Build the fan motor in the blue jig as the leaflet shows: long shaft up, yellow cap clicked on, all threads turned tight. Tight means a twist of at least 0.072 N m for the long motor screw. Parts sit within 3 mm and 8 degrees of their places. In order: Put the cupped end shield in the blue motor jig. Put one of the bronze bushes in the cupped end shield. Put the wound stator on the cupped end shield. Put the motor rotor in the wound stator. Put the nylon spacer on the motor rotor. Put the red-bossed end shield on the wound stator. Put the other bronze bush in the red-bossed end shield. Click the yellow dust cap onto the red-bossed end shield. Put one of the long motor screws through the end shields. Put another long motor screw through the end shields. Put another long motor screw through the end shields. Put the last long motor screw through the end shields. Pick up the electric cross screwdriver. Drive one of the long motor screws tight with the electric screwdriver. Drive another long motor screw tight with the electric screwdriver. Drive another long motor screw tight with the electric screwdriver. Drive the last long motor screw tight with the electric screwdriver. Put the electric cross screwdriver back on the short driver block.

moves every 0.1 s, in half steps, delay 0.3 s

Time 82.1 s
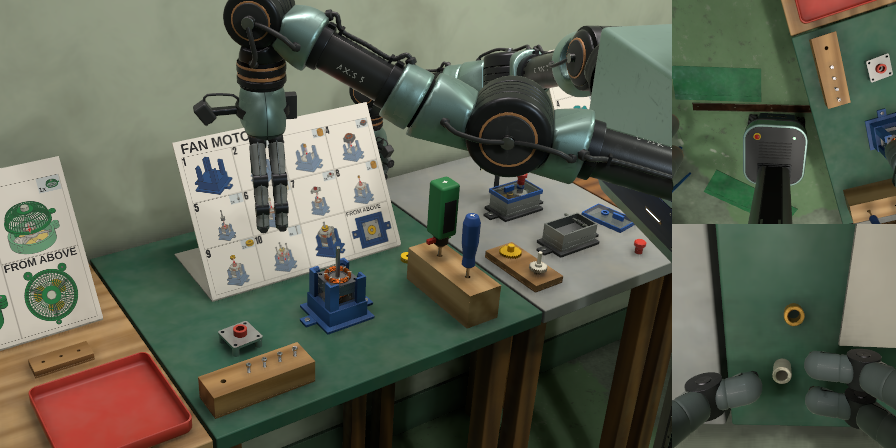C530 R520738701500600500419500442024t500479630i512520631m488520631e585657659 L479641509499600501480499598126t500575645i512426647m488426647e553610491

R500512506
R500522503
R502526501
R503522500
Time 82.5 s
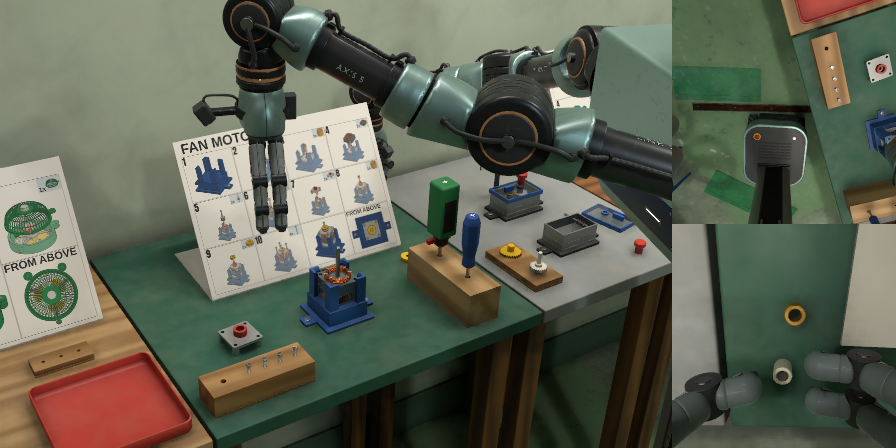C530 R520739702500600500419500442024t500479630i512520631m488520631e583659658 L479641509499600501480499598126t500575645i512426647m488426647e553609491

R504518498
R504508498
hold
hold
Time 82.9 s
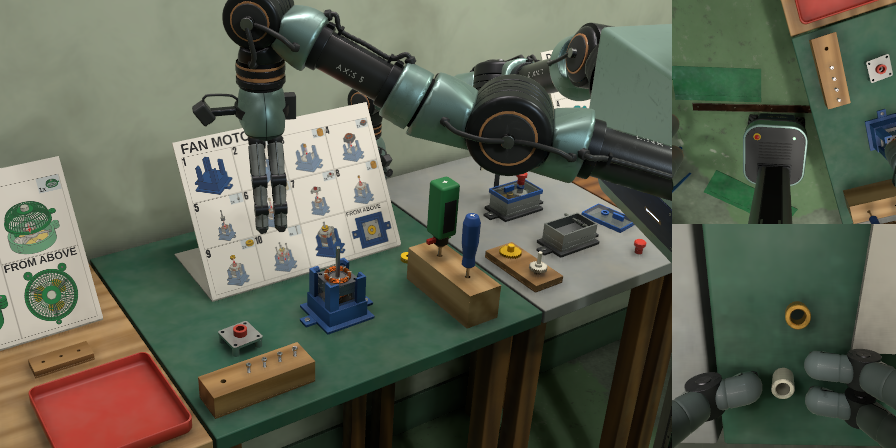C530 R519745703500600500419500442024t500479630i512520631m488520631e579662655 L478641509499600501480499598126t500575645i512426647m488426647e553609491

R503496497
hold
Rt500505500i500495500m500495500
hold
Rt500505500i500495500m500495500
Rt500503500i500495500m500495500
Rt500503500i500495500m500495500
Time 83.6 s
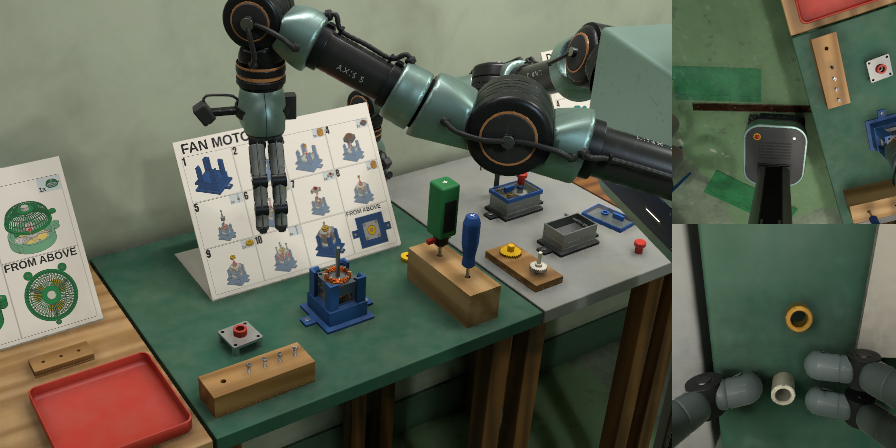C530 R519746703500600500419500442020t500481630i512518631m488518631e578662654 L479641509499600501480499598126t500575645i512426647m488426647e553609491

Rt500503500i500495500m500495500
Rt500504500i500495500m500495500
Rt500499500i500495500m500500499
Ri500495500
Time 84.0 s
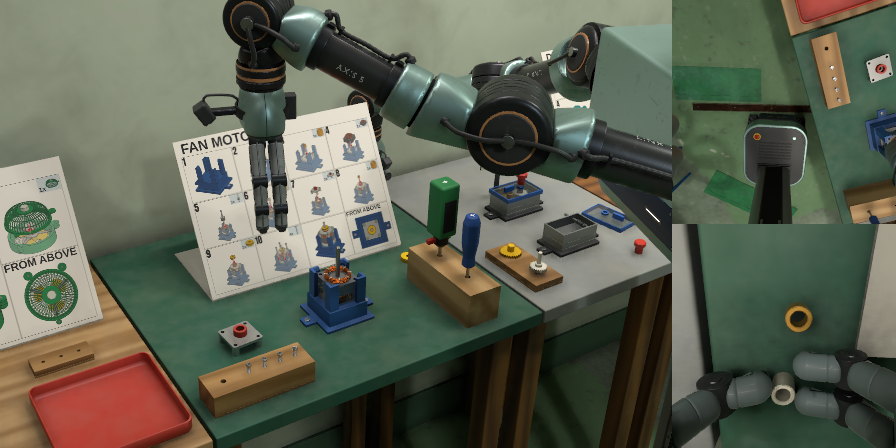C530 R519746703500600500419500442009t500485630i512512631m488512631e578662654 L479641509499600501480499598126t500575645i512426647m488426647e553609491

Rt500502498i500499499m500497498
Rt500505497i500499498m500495498
Rt500508496i500498497m500494498
R504492498m500494498
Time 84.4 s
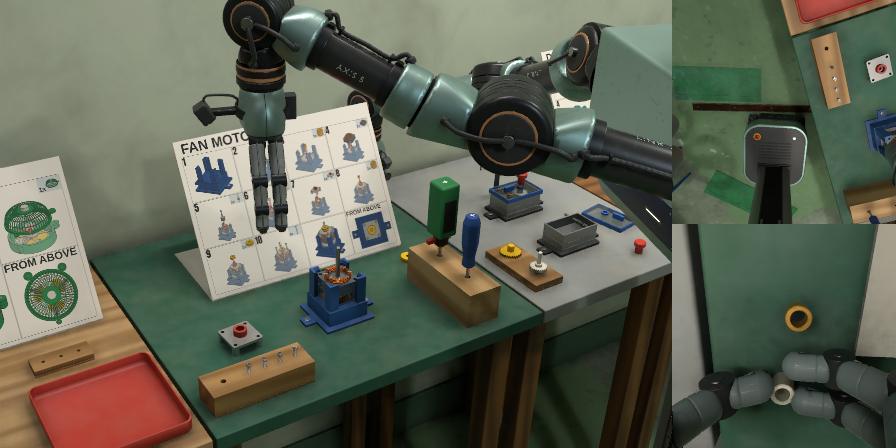C530 R519745703500600500419500442007t500485630i512506631m488512630e578662654 L479641509499600501480499598126t500575645i512426647m488426647e553609491

R504484498i500498499m500493497
R504472498i500498500m500492497
R505464497m500491496
R505460497t500506497
